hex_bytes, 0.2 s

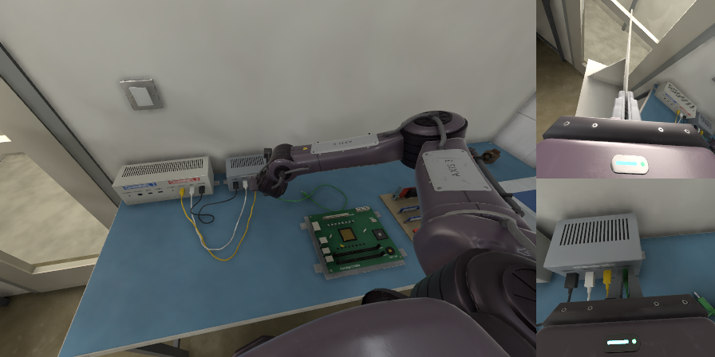R -16 538 512, -13 69 71, 98 0 18, 9. L -677 220 30, -30 63 72, 72 -34 61, 3. Base. Head -25 46. Camera 599, 0 72 70, 100 0 0

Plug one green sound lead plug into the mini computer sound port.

8067FD80C7F77F8805FF4801803806800800800FF7800800800800800
